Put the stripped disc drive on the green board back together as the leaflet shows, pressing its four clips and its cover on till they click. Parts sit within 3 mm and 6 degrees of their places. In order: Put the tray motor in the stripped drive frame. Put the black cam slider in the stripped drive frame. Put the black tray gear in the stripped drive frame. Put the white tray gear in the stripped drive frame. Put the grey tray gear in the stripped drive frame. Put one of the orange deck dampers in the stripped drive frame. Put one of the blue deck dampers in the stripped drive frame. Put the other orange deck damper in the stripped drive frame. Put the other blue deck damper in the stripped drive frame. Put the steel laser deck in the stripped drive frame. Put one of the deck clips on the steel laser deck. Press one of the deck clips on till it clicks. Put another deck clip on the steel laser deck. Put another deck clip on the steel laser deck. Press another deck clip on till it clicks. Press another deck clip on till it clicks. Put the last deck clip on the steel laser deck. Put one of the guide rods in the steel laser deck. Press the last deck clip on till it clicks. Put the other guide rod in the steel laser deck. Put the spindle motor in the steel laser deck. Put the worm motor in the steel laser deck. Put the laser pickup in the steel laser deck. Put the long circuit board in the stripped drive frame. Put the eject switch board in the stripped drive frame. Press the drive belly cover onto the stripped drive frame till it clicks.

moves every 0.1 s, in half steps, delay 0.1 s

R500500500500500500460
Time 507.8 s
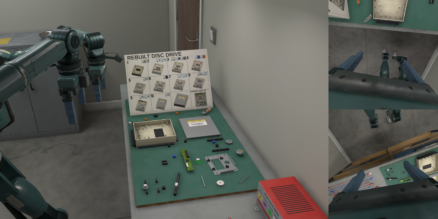C528 R433612457500600500500500600110e405569388 L435634536500600499500499400110e389591596

R507510500500504500460
R520528499500512500460
R534550499500522500460
R546566499500532500460
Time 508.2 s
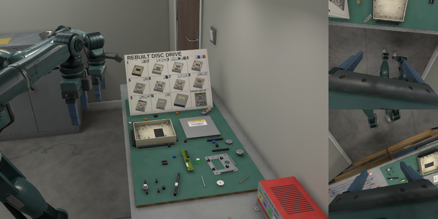C528 R436616457500600500505500600087e406570388 L435634536500600499500499400110e389591596

R553576499500536500460
R558580499500536500460
R558582499500536500460e521530519
R558582499500538500467
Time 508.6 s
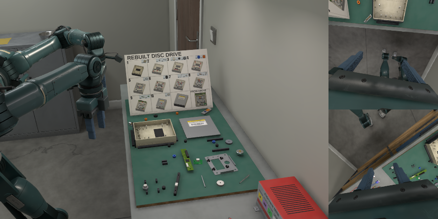C528 R447632457499600500531500595051e410577391 L435634536500600499500499400110e389591596

R558580499501538498500
R559580498501538498500
R556580498501536498500
R556580498498536499500
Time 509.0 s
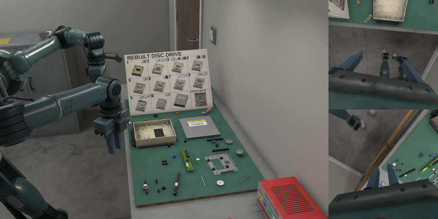C528 R460649456499600501556500583022e415585395 L435634536500600499500499400110e389591596

R558580499498538499500
R558580499501538498500
R555580500501536498500
R552578498501534498500
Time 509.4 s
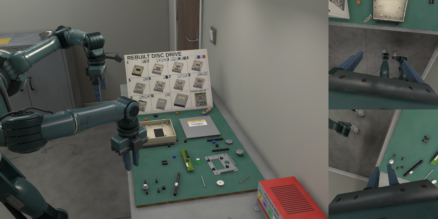C528 R471666456499600501576500565022e419595403 L435634536500600499500499400110e389591596

R540568500500530500500
R527552499500524500500
R514530500499514497500
R504512501
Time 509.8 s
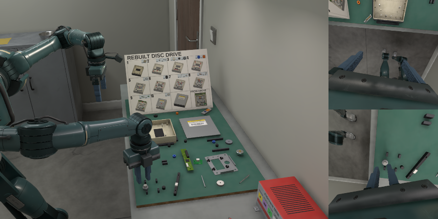C528 R479679456499600501587500549022e422605411 L435634536500600499500499400110e389591596

hold
R500500500
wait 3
R502512504502500501500
R506524506
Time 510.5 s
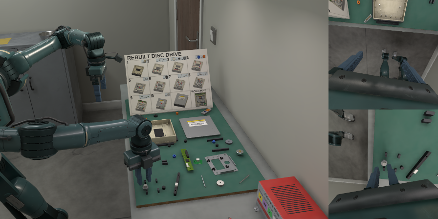C528 R479680456500600501588499548022e422606412 L435634536500600499500499400110e389591596

R503528507502500501500
R501524503
R500514500
R500506500
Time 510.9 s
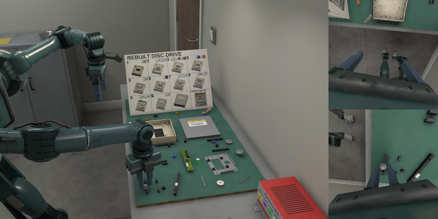C528 R480684457500600502588499548022e422609414 L435634536500600499500499400110e389591596

hold
hold
R500500500500500500485
hold
hold
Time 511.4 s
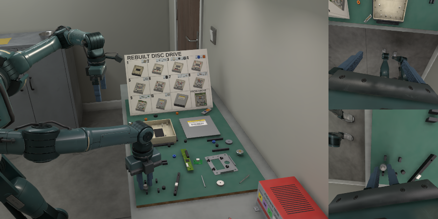C528 R480685457500600502588499548021e422610414 L435634536500600499500499400110e389591596

hold
hold
hold
R500488500 L500502500
R499478502500502500500 L500504500
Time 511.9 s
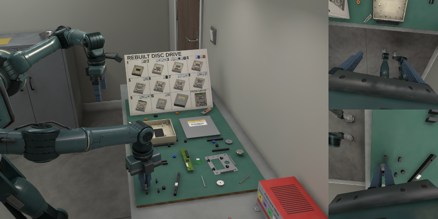C528 R480685457500600502588499548010e422610414 L435634536500600499500499400110e389591596

R490466505500510500500
R474462514499520502500e498462484 Le500500500
R456462524499528502500e496458481
R440468533500532500500e495458478
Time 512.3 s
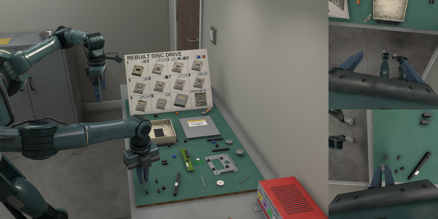C528 R478679458500600502591500542010e422605412 L435635536500600499500499400110e389591596

R431474536500534500500e494462480
R429476539502536501500e497464491
R429480539501536503500
R430482541499534502500
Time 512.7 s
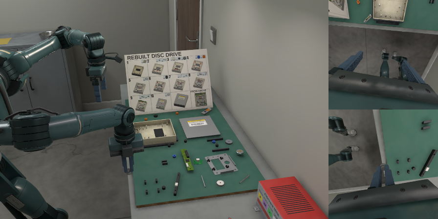C528 R464673466500600502598500519010e421597408 L435635536500600499500499400110e389591596

R432486539500534500500
R437490535500532500500
R452498526500524500500
R469506518502518501500
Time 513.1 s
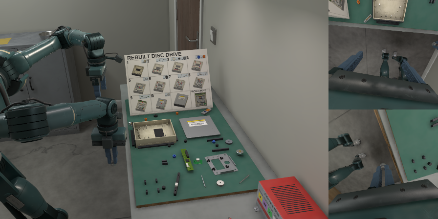C528 R450670473500600501600500494010e420591409 L435635536500600499500499400110e389591596

R485506509
hold
R500500500499500502500
hold
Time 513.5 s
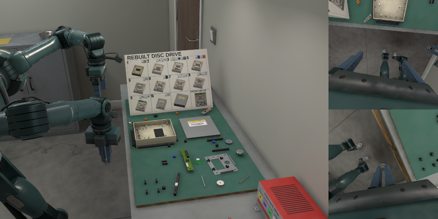C528 R445671476500600502599501486010e420590409 L435635536500600499500499400110e389591596

hold
B501500501
B506501508
B515503521
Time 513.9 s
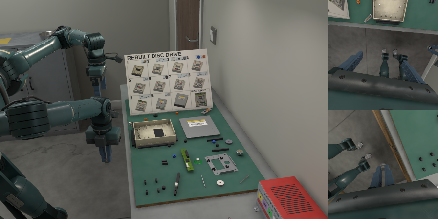C528 R445671476499600501599501486010e420590410 L435635536500600499500499400110e389591596

L502502501 B526505536
L503504502499500502500 B536508550
L502502501 B544510561
B549511569
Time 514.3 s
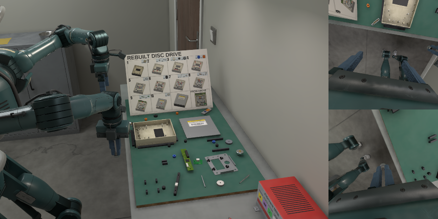C528 R454671488499600501600501496010e435590420 L438635548500600499509499400110e387591603

B552512574
B553513575
B551513572
B547511566
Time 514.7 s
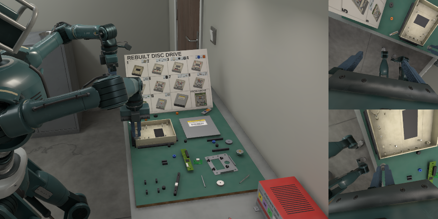C528 R469671515499600501599501514010e466590449 L442635571500600499527499404110e381591618

R498500499501500498500 B541509558
B532507546
B522505532
B511502517
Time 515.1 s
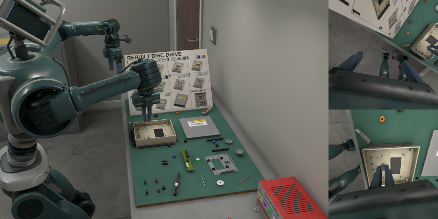C528 R479671548499600501594501534010e486590477 L442635597500600499546499411110e374591629

hold
hold
hold
R501500503
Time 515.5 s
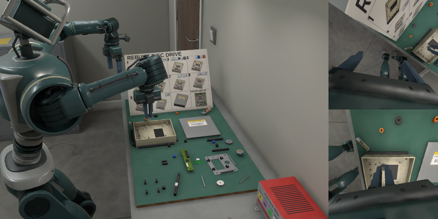C528 R479671552499600501593501536010e489590482 L441635600500600499548499413110e372591630

hold
hold
R497500501
R486500500500508500500
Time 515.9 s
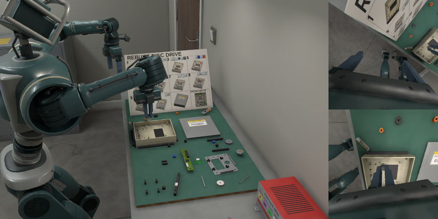C528 R479671552499600501593500536010e489590482 L441635600500600499548499413110e372591630

R469500499500514500500
R452502500498522499500
R443508499498526499500
R455516499500524500500
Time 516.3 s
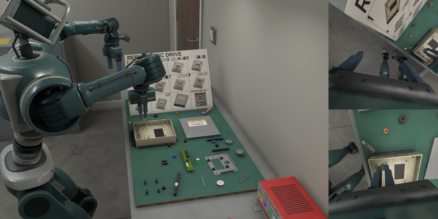C528 R472671552499600500597500525010e488589484 L441635600500600499548499413110e372591630

R472520499499516502500
R488514500499508502500
hold
hold
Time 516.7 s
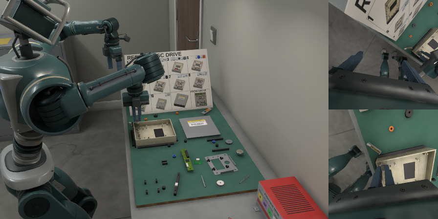C528 R467675552499600500599501515010e487590487 L441635600500600499548499413110e372591630

hold
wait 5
R502512497513502502500
R502524494527502503500
R500530493531500504500
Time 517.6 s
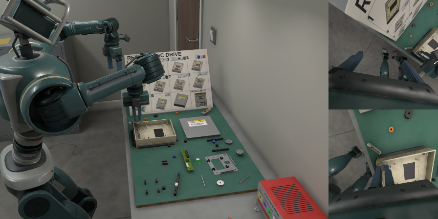C528 R467675552499600501599501515010e488590485 L441635600500600499548499413110e372591630

R498526499528500504500
R497520501517500504500
R500514500
R500508500
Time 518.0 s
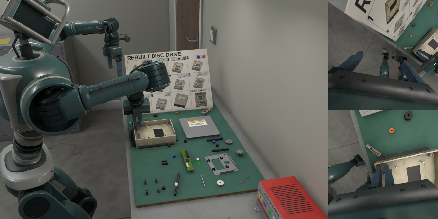C528 R467681551496597522599501514010e492593477 L441635600500600499548499413110e372591630

hold
hold
R500502500500500500500
R502500501
R502502501
R502504501
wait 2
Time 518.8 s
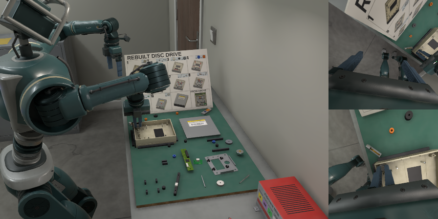C528 R467681552496597523599501514010e492594476 L441635600500600499548499413110e372591630

R500502500
R501500498
R502500497
R501500496498500499500
R501500496494500498500
R502500497488500497500
R501502498483500496500
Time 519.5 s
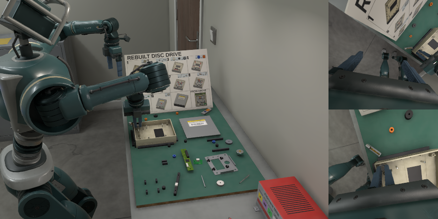C528 R467681551496597522599501514010e492594477 L441635600500600499548499413110e372591630

R502502501482500498500e486492536
R501502503482500498500
R501502503483500496500
R501502503485500497500
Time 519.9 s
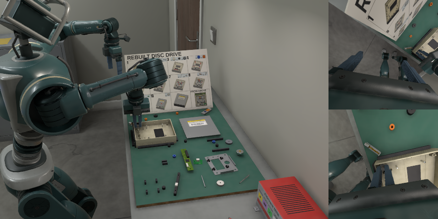C528 R467681551498600509599501514010e489592483 L441635600500600499548499413110e372591630

R501504503488500500500
R501510503494500498500
R499514502498500499500
R500514500
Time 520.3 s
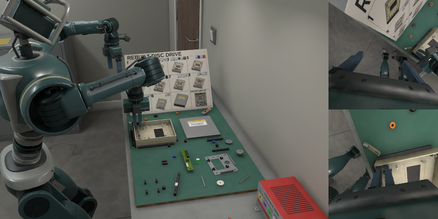C528 R467682552499600500599501514010e487593488 L441635600500600499548499413110e372591630

R500512500
R500504500
R500500500
R500498500
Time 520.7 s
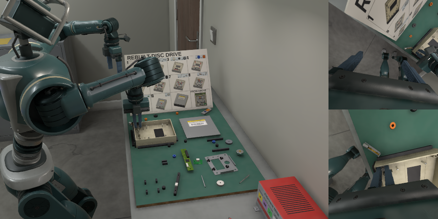C528 R467682552499600500599501514010e487593488 L441635600500600499548499413110e372591630

hold
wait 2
R500498500500500500504
hold
hold
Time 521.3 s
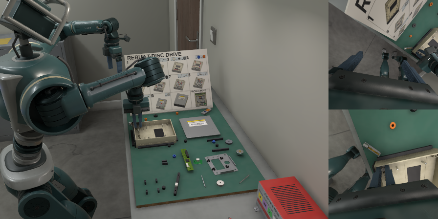C528 R467682552499600500599501514014e487593488 L441635600500600499548499413110e372591630

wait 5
R498500499
hold
hold
R498478499
R499458497
R501454496
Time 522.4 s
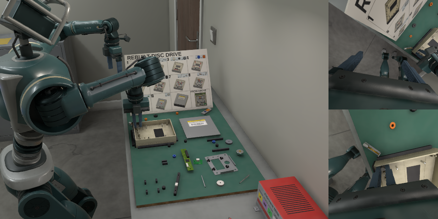C528 R467682552499600500599501514013e487592488 L441635600500600499548499413110e372591630

R503468492500502500505
R504486493500518500500
R504496498500536500500
R500500500500554500500
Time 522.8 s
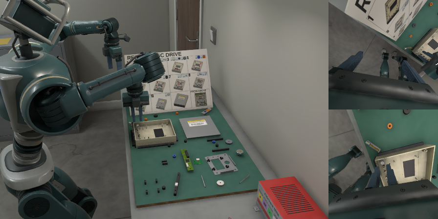C528 R467674550499600501600501510019e488588485 L441635600500600499548499413110e372591630

R500500500500568500500
R500500500499576502500e493486507
R500500500499578502500
R500500500498580499500
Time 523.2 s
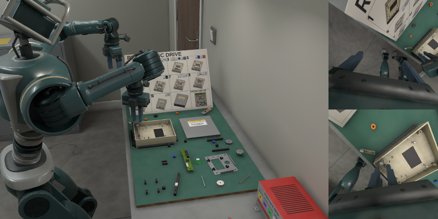C528 R467674550499600500593501465019e487586485 L441635600500600499548499413110e372591630

R500500500498580499500
R500500500500578500500
R500500500500578500500
R500500500500580500500
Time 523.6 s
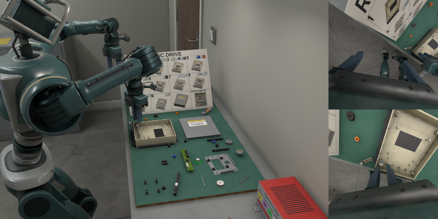C528 R467674550499600500559501420019e485584487 L441635600500600499548499413110e372591630

R502500501500580500500e488478507
R500500500500576500500
R500500500500572500500
R500500500500558500500
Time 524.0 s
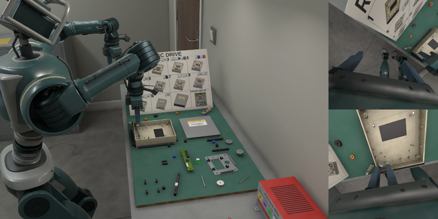C528 R468674550499600500507500400019e483580488 L441635600500600499548499413110e372591630

R501498498500544500500
R506494483500530500500
R514492464499524502500
R524492444499526502500
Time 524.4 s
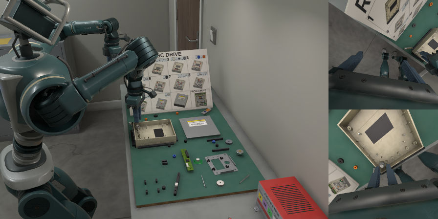C528 R468673549499600500472500404019e482577488 L441635600500600499548499413110e372591630

R532496430500532500500
R535500420500534500500e524494423
R538500417500536500500e531512408
R538502417500536500500e530522403
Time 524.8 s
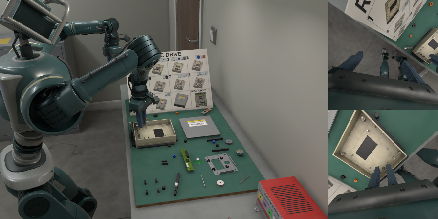C528 R474672536499600501452500412019e486574475 L441635600500600499548499413110e372591630

R538504417498536499500e525532399
R536504419497538501500e521542394
R538504417499538502500e512544391
R536502416500536500500e501540396
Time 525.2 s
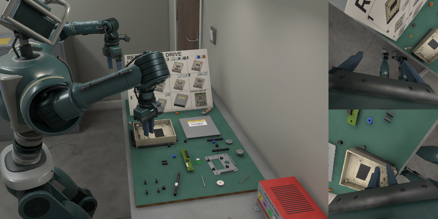C528 R482673518499600501430500428019e492580454 L441635600500600499548499413110e372591630

R536502416498536499500e493542397
R536502419498536499500e485538402
R538504417499538502500e477540404
R538504417499538502500e470532411
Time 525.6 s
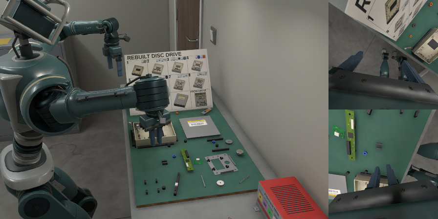C528 R489673501499600501414500449019e490589432 L441635600500600499548499413110e372591630

R536504416498536499500e465536415
R535502418498536499500e460536419
R535502418498536499500e457528427
R536506419500536500500e457520438
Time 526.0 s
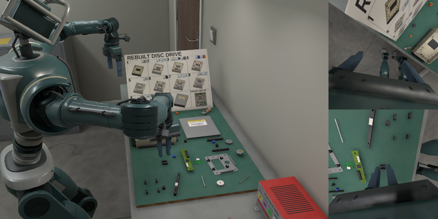C528 R496674486499600501404499471019e483597413 L441635600500600499548499413110e372591630

R536510419500536500500
R534520426497536501500
R527530437497534501500
R518536457500528500500
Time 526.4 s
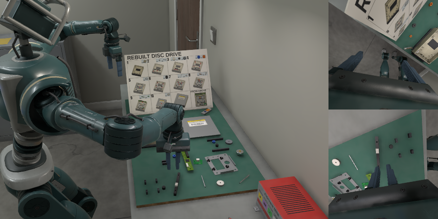C528 R505676467499600501400499500019e475601401 L441635600500600499548499413110e372591630

R511534476500520500500
R504520491
hold
hold
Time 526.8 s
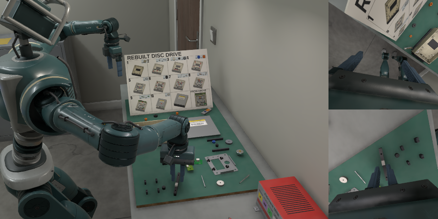C528 R507683461498600501401498515019e473603399 L441635600500600499548499413110e372591630

hold
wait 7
R499510504500504500500
R497520508501506498500
R497526508
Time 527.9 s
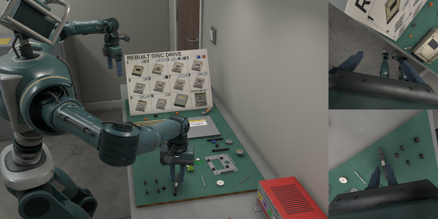C528 R507683461499600501401498516019e473603400 L441635600500600499548499413110e372591630

R498522503
R500514500
hold
hold
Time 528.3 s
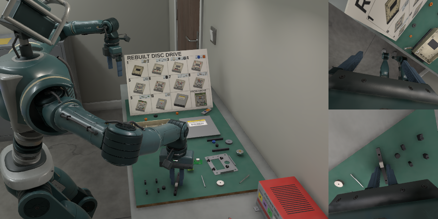C528 R507688462499600501402499518019e474604401 L441635600500600499548499413110e372591630

hold
R500500500500500500481
hold
hold
hold
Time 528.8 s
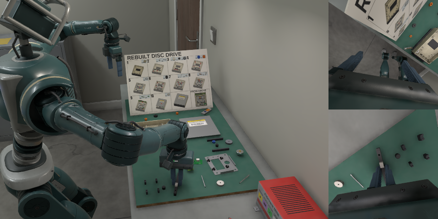C528 R507688462499600501402499518009e474604401 L441635600500600499548499413110e372591630

hold
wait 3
R500488500
R500476500
R499472504
